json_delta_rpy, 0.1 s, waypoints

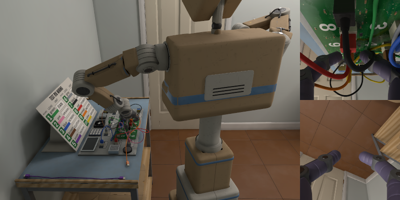R 321 -254 232, 17 4 -98, -26 97 0, 26, tips 0 -21 146, 0 21 147. L 362 335 42, 63 -18 -76, 25 97 -2, 24, tips 0 22 147, 0 -19 146. Base. Camera -842 430 772, 88 -16 -45, -20 -98 -5

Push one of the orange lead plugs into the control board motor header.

{"right": {"position": {"x": 0.1, "y": -0.2, "z": -0.3}, "rotation": {"roll": 0.5, "pitch": -0.3, "yaw": 0.1}, "grip": 0.21, "thumb": {"thumb_x": 0.0, "thumb_y": -0.6, "thumb_z": 0.0}, "index": {"index_x": 0.0, "index_y": 0.9, "index_z": 0.1}}, "left": {"position": {"x": 1.1, "y": 0.2, "z": 0.5}, "rotation": {"roll": 0.0, "pitch": 0.0, "yaw": 0.1}, "thumb": {"thumb_x": 0.0, "thumb_y": -0.9, "thumb_z": -0.8}, "index": {"index_x": 0.0, "index_y": 0.1, "index_z": -0.1}}, "base": {"forward": 0.2, "left": -0.3, "turn_left": 0.0}}
